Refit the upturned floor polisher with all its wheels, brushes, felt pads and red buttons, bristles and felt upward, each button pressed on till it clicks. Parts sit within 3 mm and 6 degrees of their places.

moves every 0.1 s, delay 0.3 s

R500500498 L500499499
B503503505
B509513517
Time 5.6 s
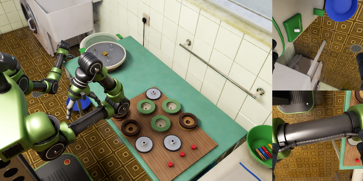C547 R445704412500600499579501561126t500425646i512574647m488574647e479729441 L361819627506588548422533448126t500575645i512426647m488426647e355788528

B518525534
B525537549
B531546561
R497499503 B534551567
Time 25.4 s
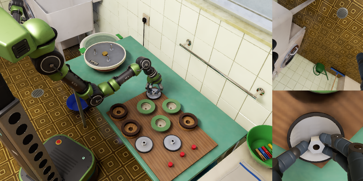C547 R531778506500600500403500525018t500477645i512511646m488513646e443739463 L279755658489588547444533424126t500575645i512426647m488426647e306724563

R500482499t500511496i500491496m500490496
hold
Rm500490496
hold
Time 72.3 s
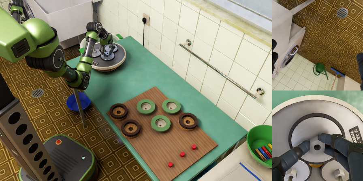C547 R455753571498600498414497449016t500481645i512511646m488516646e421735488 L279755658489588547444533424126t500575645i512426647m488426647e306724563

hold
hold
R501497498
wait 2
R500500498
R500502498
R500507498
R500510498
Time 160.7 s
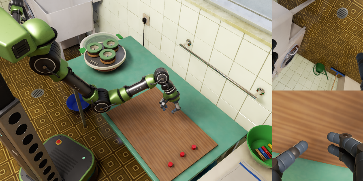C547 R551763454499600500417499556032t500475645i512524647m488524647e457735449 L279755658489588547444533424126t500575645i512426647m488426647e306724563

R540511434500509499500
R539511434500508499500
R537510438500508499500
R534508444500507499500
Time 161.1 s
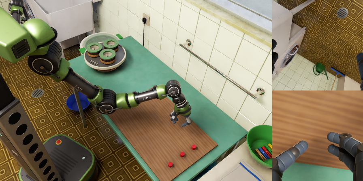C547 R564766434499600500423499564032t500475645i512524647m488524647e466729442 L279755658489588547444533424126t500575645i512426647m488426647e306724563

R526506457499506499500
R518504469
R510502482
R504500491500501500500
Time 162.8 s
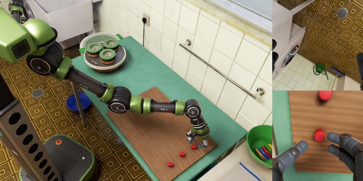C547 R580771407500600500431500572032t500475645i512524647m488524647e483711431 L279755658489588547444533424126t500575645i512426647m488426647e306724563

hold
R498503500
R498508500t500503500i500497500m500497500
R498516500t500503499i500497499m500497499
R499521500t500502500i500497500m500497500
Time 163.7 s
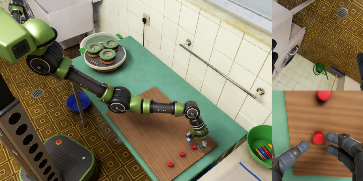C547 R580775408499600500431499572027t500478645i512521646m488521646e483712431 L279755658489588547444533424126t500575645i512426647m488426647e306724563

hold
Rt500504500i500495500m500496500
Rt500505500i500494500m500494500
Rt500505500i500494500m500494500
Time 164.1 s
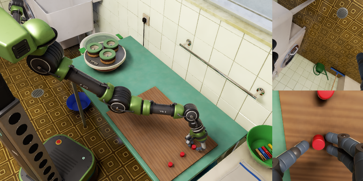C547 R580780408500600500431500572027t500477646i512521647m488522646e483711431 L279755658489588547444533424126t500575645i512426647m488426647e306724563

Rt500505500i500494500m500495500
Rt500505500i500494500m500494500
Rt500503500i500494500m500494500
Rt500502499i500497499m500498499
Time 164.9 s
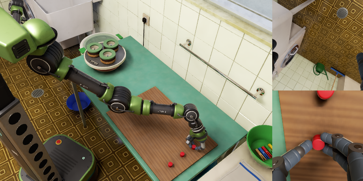C547 R580780408500600500431500572013t500483646i512513648m488514648e483711431 L279755658489588547444533424126t500575645i512426647m488426647e306724563

R499483499i500494498
R498477500
R499476500
R499480500
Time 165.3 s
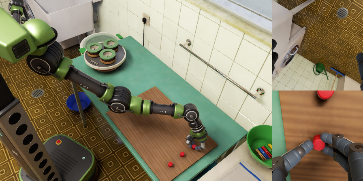C547 R580779408500600500431500572012t500485645i512513647m488514647e483712431 L279755658489588547444533424126t500575645i512426647m488426647e306724563

R499487500
hold
hold
hold
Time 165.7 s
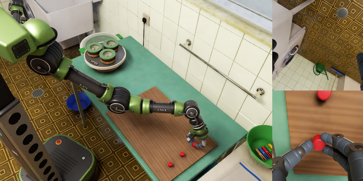C547 R580773408500600500431500572012t500485645i512513647m488514647e482713431 L279755658489588547444533424126t500575645i512426647m488426647e306724563

hold
R495498504500499500500
R490497510500497500500
R480495522500494500500
R470492534500491500500
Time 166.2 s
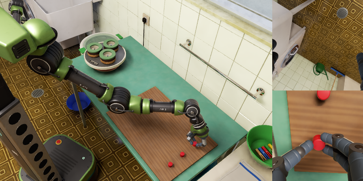C547 R580771408500600500431500572012t500485645i512513647m488514647e482713431 L279755658489588547444533424126t500575645i512426647m488426647e306724563

R461490545500488500500
R454488554500486500500
R450487558500485500500
R448487560500484501500
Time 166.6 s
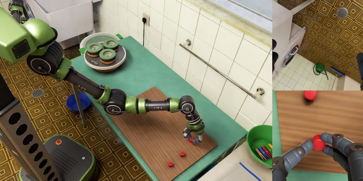C547 R574770415500600500427500568012t500485645i512513647m488514647e477719434 L279754658489588547444533424126t500575645i512426647m488426647e306724563

R448487560500484501500
R448488559500484501500
R449488560501484501500
R449488560501484501500
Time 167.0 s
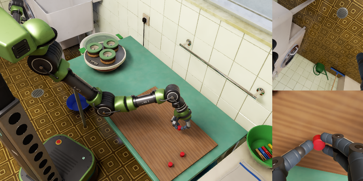C547 R560766432501600499417501556012t500485645i512513647m488514647e463731440 L279755658489588547444533424126t500575645i512426647m488426647e307724563

R449488560501484501500
R448488560500484501500
R448488560500483501500
R449488560500483501500
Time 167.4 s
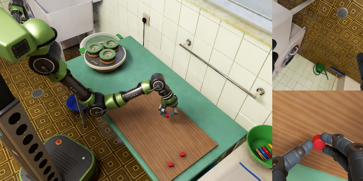C547 R545763451500600500409501541012t500485645i512513647m488514647e451738446 L279755658489588547444533424126t500575645i512426647m488426647e307724563

R449488559501484501500
R450487559501484501500
R450487559501484500500
R449488560501484500500
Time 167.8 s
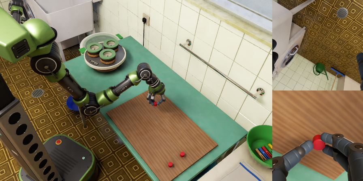C547 R529759469500600499403501524012t500485645i512513647m488514647e440742450 L279755658489588547444533424126t500575645i512426647m488426647e306724563

R449488560500484501500
R449488560500484501500
R449488559500484501500
R450487559501484501500
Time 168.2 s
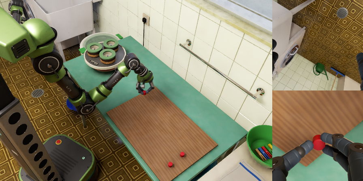C547 R514755488501600500400501508012t500485645i512513647m488514647e433744453 L279755658489588547444533424126t500575645i512426647m488426647e306724563

R450488559501484501500
R450487559501484501500
R449488559501484501500
R449487559501484500500
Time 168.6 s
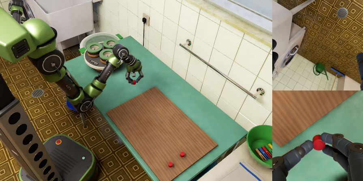C547 R499751506500600499400500491012t500485645i512513647m488514647e428745457 L279755658489588547444533424126t500575645i512426647m488426647e306724563

R449488559501484500500
R450487559501483500500
R450488559500483501500
R451488558500482501500
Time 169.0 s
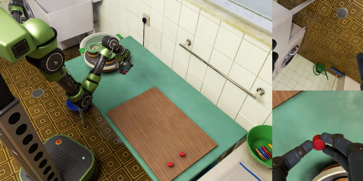C547 R483748525500600499403500474012t500485645i512513647m488514647e426744463 L279755658489588547444533424126t500575645i512426647m488426647e306724563

R451489557500483501500
R452491556501484501500
R452493556501485501500
R451495557501486501500
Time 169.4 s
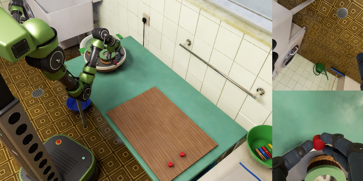C547 R468744543501600499410500457012t500485645i512513647m488514647e424741473 L279755658489588547444533424126t500575645i512426647m488426647e307724563

R450497558501485500500
R449498559501484500500t500506499m500494498
R449498560501484500500
R450499559501484501500
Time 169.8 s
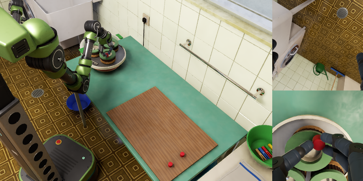C547 R454742561500600499418500443012t500485645i512513647m488514647e421737483 L279755658489588547444533424126t500575645i512426647m488426647e307724563

R454504553501486501500
R461510545501488500500
R473516530501492500500
R485517516501495500500
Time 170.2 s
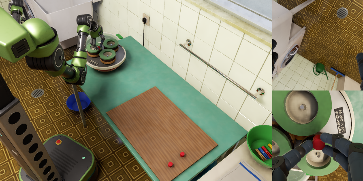C547 R438742580500600499428500430012t500485646i512513647m488514647e417732493 L279755658489588547444533424126t500575645i512426647m488426647e307724563

R494514506
hold
R500503499
hold
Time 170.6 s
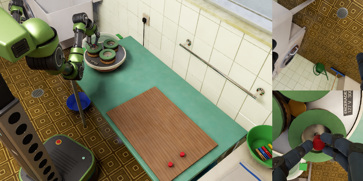C547 R430747590500600499435500424012t500485646i512513647m488514647e413728499 L278755658489588547444533424126t500575645i512426647m488426647e307724563

hold
hold
hold
hold
R502499497
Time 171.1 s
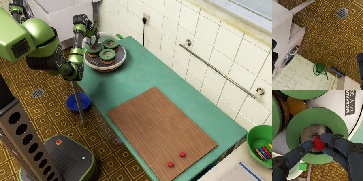C547 R430748590500600500435500424012t500485646i512513647m488514647e413729498 L279755658489588547444533424126t500575645i512426647m488426647e307724563

hold
hold
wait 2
R501501499
R501502500
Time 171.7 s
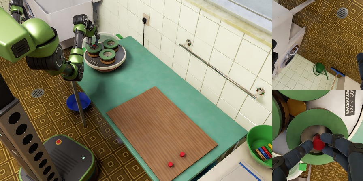C547 R430748590500600500435500424012t500485646i512513647m488514647e413729498 L279755658489588547444533424126t500575645i512426647m488426647e307724563

R501505500
R501506500
R501507499
R501507499
hold
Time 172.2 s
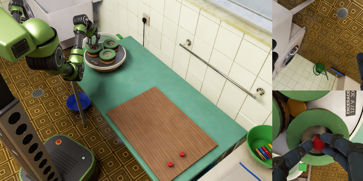C547 R430749590500600500435500424012t500485646i512513647m488514647e413729498 L279755658489588547444533424126t500575645i512426647m488426647e307724563

R500503499
hold
hold
hold
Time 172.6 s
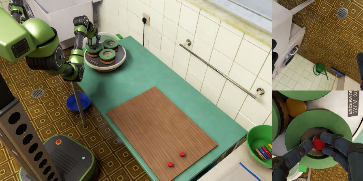C547 R431751590500600500435500424012t500485646i512513647m488514647e413729497 L279755658489588547444533424126t500575645i512426647m488426647e307724563

hold
Rt500503499i500497499m500497499
Rt500499500i500499500m500499500
Rt500498500i500502500m500502500
Rt500497500i500503500m500503500
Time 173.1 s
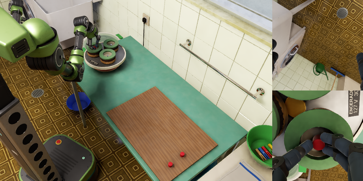C547 R430752590500600500435500424012t500485646i512513647m488514647e413729497 L279755658489588547444533424126t500575645i512426647m488426647e307724563

Rt500497500i500504500m500504500
Rt500496500i500506500m500506500
Rt500496500i500506500m500505500
Rt500496499i500506499m500505499
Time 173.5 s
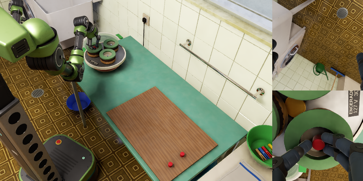C547 R430752590500600500435500424017t500482646i512515647m488516647e413729497 L279755658489588547444533424126t500575645i512426647m488426647e307724563

Rm500505500
Ri500505500
Rm500505501
Rt500497501i500503501m500502501
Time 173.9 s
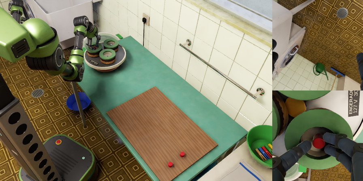C547 R430751590500600500435500424021t500481645i512518646m488519646e413729497 L279755658489588547444533424126t500575645i512426647m488426647e307724563

Rt500501500i500501500m500500501
Rt500503499i500498500m500498500
hold
Rt500503499m500498499
Rt500497502i500502502m500502501
R500497498t500496502i500503502m500502501
R500493498i500504502
R501491498t500504501i500496501m500496501
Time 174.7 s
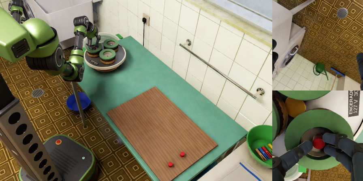C547 R430752590500600500435500424017t500484644i512517645m488517646e413729497 L279755658489588547444533424126t500575645i512426647m488426647e307724563

R501491499i500495500
R501492499i500493499m500495500
R501494500t500505499i500494499m500494499
Rt500506497i500495498m500495498
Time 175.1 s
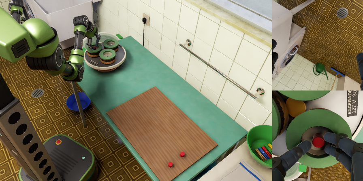C547 R430750590500600500435500424019t500482646i512518647m488518647e413729497 L279755658489588547444533424126t500575645i512426647m488426647e307724563

R501498500t500516493i500488495m500487495
R501500500t500503499i500498499m500498499
R501501500t500508497i500493498m500493498
Rt500493504i500504503m500503503
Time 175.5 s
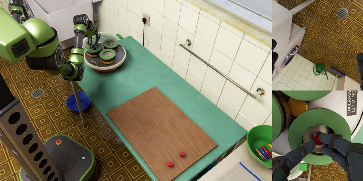C547 R431749590500600500435500424005t500489644i512510646m488511646e413729498 L279755658489588547444533424126t500575645i512426647m488426647e307724563

R501501499t500501500i500499500m500499500
R501501499t500494503i500504502m500503502
hold
R500501499m500503501
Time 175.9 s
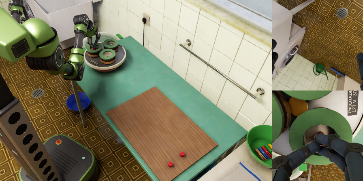C547 R431749591500600500435500424000t500494643i512507645m488507645e413728499 L279755658489588547444533424126t500575645i512426647m488426647e307724563

R500501498
R500503499
R501505499
R501508500
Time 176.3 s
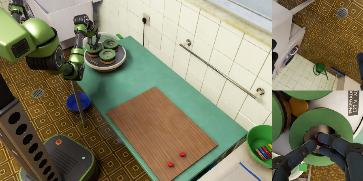C547 R431749591500600500435500424003t500490645i512509646m488509646e413728498 L279755658489588547444533424126t500575645i512426647m488426647e307724563

R501511500
R502514500
R502517501m500500501
R502518501
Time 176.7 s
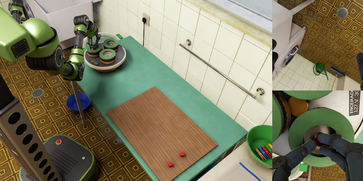C547 R431750591500600500435500424003t500489645i512509646m488510646e413729498 L278755658489588547444533424126t500575645i512426647m488426647e307724563

Ri500501502m500500502
R502517501498500499500
R502517502497500497500
Ri500501503m500500503
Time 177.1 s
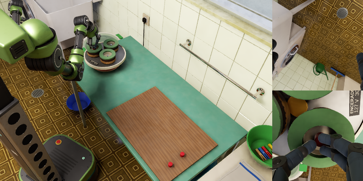C547 R431751591500600500435500424003t500489645i512510645m488510645e413728498 L278754657489588547444534424126t500575645i512426647m488426647e307724563

R502517501500500500500
R503517500502500503500i500501503m500500503
R503518499505501506500
R503518500504501504500m500500503
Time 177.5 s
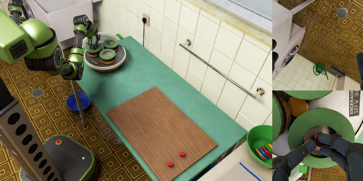C547 R431751591502600498435500424004t500489645i512510646m488510646e413728499 L278754657489588547444534424126t500575645i512426647m488426647e307724563

R502518501501501500500
R501515501498500497500
R500511500497500497500
R500505500
